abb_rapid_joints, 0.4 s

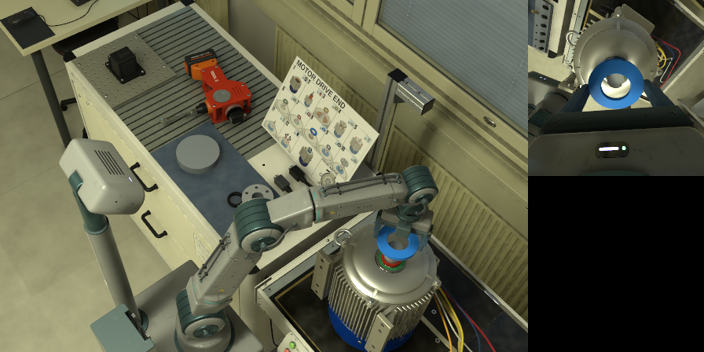R joints 24 17 -3 71 1 92 -59, 504 -219 446, 0 0 -100, 53 -85 0, 99. Torso joints 597. Base. Camera -273 -620 1798, 38 45 -81, 78 -63 2
MoveAbsJ [23.9,16.9,-3.1,71.2,0.7,91.9,-58.7], vmax, fine, tool0;
g_MoveTo 98.6;
Set_torso [597.4];
Set_base [0.0,0.0,0.0];

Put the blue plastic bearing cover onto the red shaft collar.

MoveAbsJ [23.9,16.5,-3.1,75.4,0.7,88.1,-58.7], vmax, fine, tool0;
g_MoveTo 88.7;
Set_base [-0.1,0.0,0.0];
